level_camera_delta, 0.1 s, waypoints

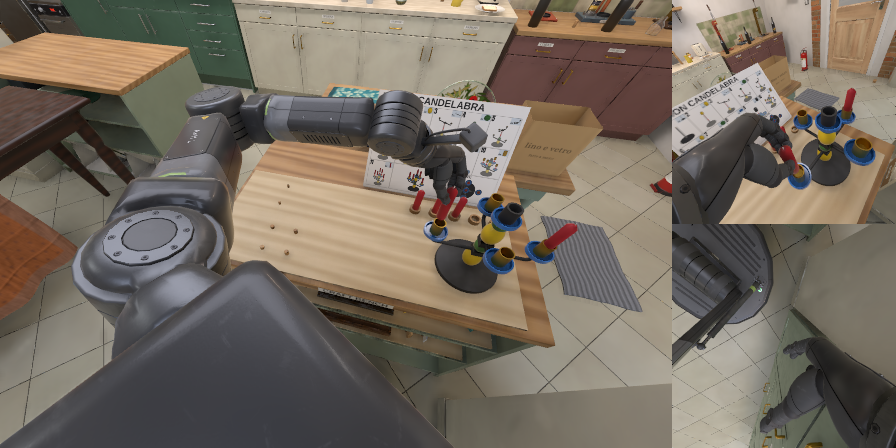R 246 717 -246, -47 48 -74, 42 86 30, 96, tips 15 -12 123, 24 105 124, 6 106 125, -10 40 66, -21 39 60. L 230 370 349, 33 91 -24, -68 5 -73, 14, tips 15 -33 123, 24 -63 125, 6 -62 125, -10 -43 56, -22 -41 51. Base. Head 44 53. Camera 1452, 0 80 60, 100 0 0

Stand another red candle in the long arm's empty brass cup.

R500500500500500500500t500500500i499500500m500500500r500500500l499500501 L506509495502500504486t501490497i499505498m500505498r500500500l501500501 B500500500 E496499
